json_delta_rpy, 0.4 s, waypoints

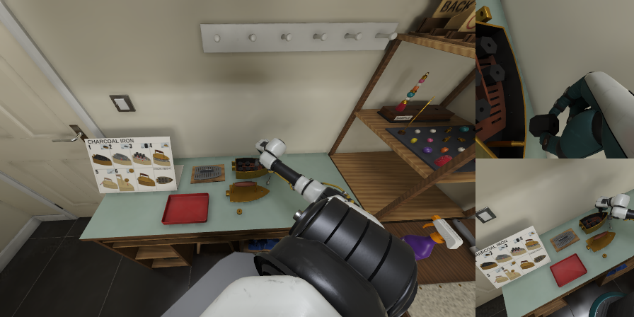R 447 -597 126, 7 -43 -90, 99 -7 11, 11, tips 15 28 124, 16 64 125, 6 44 66, -10 40 59, -21 40 53. Base. Camera 52 -58 761, 53 -46 -72, -66 -75 0

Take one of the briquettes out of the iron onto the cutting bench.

{"arm": {"position": {"x": -54.3, "y": -74.4, "z": -30.2}, "rotation": {"roll": 0.0, "pitch": 0.0, "yaw": -12.6}, "grip": 0.00, "thumb": {"thumb_x": 1.4, "thumb_y": 14.0, "thumb_z": -3.8}, "index": {"index_x": 1.0, "index_y": -12.2, "index_z": -4.2}, "middle": {"middle_x": 0.0, "middle_y": 0.5, "middle_z": -2.7}, "ring": {"ring_x": -0.5, "ring_y": 1.3, "ring_z": -2.3}, "little": {"little_x": -0.1, "little_y": 1.2, "little_z": -1.6}}, "base": {"forward": -0.1, "left": -0.1, "turn_left": 0.0}}
